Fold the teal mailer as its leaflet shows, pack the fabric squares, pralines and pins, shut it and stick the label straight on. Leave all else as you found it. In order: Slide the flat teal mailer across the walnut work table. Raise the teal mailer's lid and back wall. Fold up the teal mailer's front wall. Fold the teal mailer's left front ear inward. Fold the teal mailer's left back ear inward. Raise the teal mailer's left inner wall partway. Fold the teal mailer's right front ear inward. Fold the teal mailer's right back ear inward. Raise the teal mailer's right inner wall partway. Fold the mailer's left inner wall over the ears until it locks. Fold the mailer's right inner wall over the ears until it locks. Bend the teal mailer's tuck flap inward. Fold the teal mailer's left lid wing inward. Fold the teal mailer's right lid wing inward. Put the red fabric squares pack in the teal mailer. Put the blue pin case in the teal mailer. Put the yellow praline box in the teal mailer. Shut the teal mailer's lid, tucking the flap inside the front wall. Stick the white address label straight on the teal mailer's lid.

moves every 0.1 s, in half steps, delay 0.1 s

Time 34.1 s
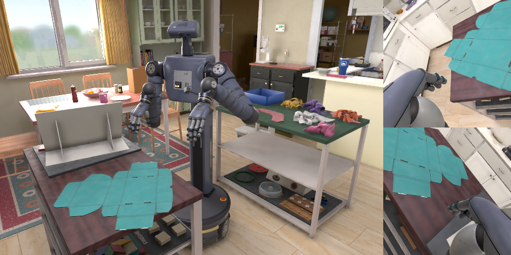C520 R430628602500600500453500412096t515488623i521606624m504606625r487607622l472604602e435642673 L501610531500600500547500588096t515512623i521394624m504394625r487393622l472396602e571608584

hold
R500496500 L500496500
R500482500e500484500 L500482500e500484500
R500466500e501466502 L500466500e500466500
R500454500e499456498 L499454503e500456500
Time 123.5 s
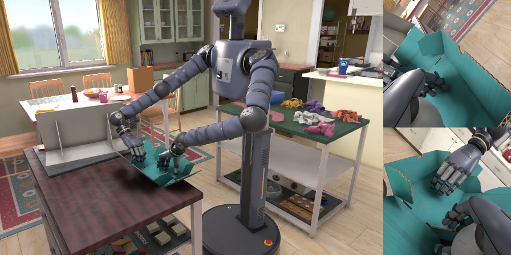C520 R431650552507600494575491435034t515523625i521571626m504571625r487572622l473574609e455582624 L471658532487599494553501415078t513501624i521408625m504408625r488408621l473406607e551579479

Rt502522496i501486496m500515502r501515501l502511499
Rt503518495i499486495m500515501r500515500l500510499
Ri499487495m500515500r500515499l500506499
Rt502514495i499487494m500514499r499513499l499505499
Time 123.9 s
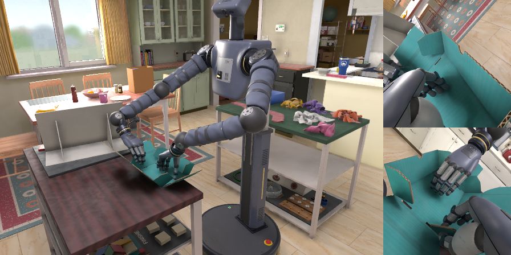C520 R431650552507600494575491435016t517544622i522558623m504591627r488592623l475586609e455582624 L471658532487599494553501415078t513501624i521408625m504408625r488408621l473406607e551579479

Rt503519492i499487494m500513498r500510499l499505499
Rt503526488i498487494r500507499
Rl500503500
Rt503523489i498485493l500503499
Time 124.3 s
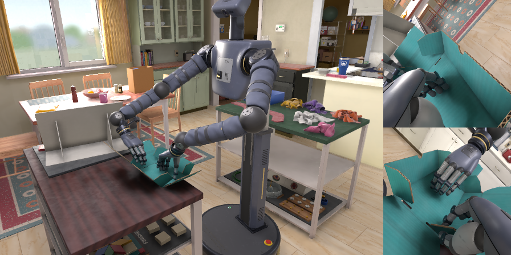C520 R431650552507600494575491434021t517546622i522558623m504606626r488605622l474592607e455582624 L471658532487599494553501415078t513501624i521408625m504408625r488408621l473406607e551579479

Rt503521489l499504499
hold
R499504498501500502500
R511508498502500511500
R523514499504500521500e493512555
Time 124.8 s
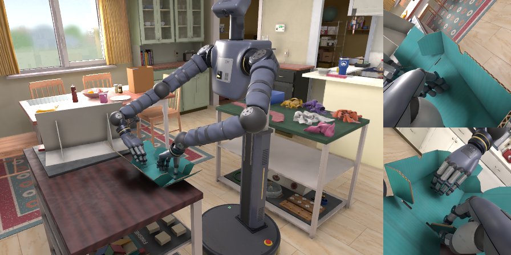C520 R432650552506600494575492434021t517547622i521559623m504606625r488606621l473596606e455582625 L471658532487599494553501415078t513501624i521408625m504408625r488408621l473406607e551579479

R532518500504500528500e494512559 L508526497
R531522503504500531500e498510554
R526524502504502531500
R521524503503502529500
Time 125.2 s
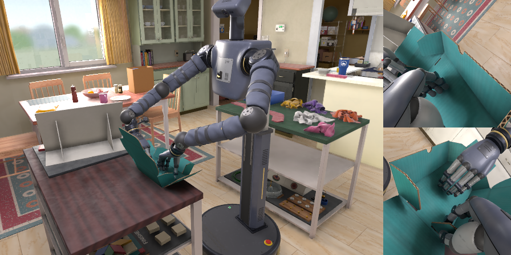C520 R437652553486599497575509434021t518547622i521559623m504606625r488606621l473596606e454585637 L471658532487599493553501415078t513501624i520408625m504408625r488408621l473406607e551579479

R513520501503502522500
R506520498505502511500
R502522499507502507500
R502524499509500506500
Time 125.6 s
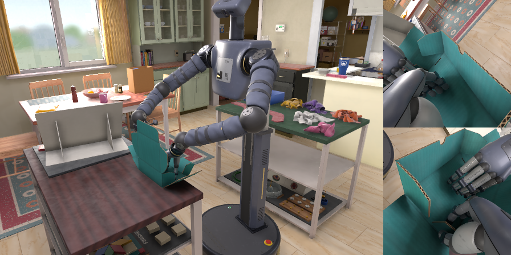C520 R439655553469595499570522432022t519546622i521559623m504606625r488606621l473596606e454585641 L471658532487599493553501415078t513501624i520408625m504408625r488408621l473406607e551579479

R498526501l500504498
Rm500502501
Rm500503501
hold
